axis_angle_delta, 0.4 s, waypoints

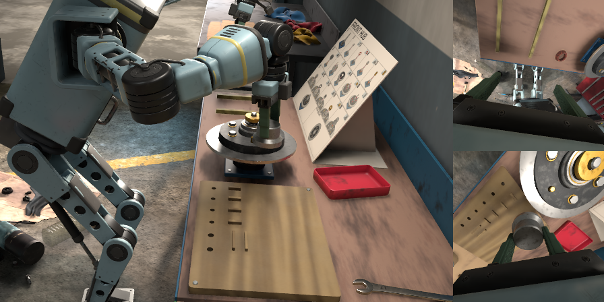R 492 -364 167, 8 -4 -100, 44 90 0, 54. L 419 226 209, -24 -27 -93, 5 -96 27, 110. Base. Camera 346 -1474 654, 4 89 -45, 100 -1 7

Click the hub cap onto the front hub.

right position: -2.1 14.5 2.4; rotation: 0.88 0.44 0.21 0.2; gripper: 4.4
left position: 0.0 0.0 0.0
base: 0.0 0.0 0.0
